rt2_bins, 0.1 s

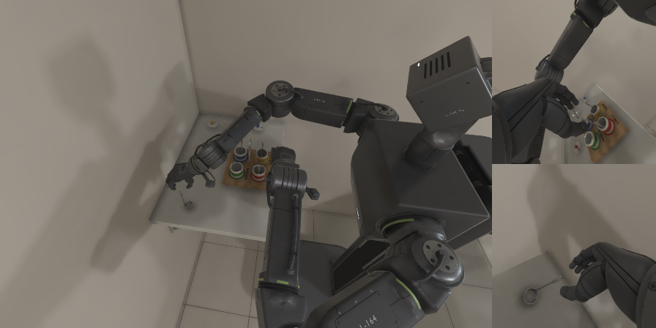R 677 -22 131, 20 -6 -98, 94 30 18, 34, tips 13 16 105, 18 63 106, 3 63 105, -11 63 102, -23 64 92. L 346 -43 281, 16 -36 -92, 13 93 -34, 33, tips 13 -17 104, 18 -62 105, 3 -62 106, -10 -62 102, -23 -64 91. Camera 387 398 804, 9 -64 -77, -99 -15 1

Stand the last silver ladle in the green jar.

0 129 129 129 128 127 130 149 128 128 128 128 128 128 128 128 128 128 128 128 128 128 128 128 128 128 128 128 128 150 128 128 128 128 128 128 128 128 128 128 128 128 128 128 128
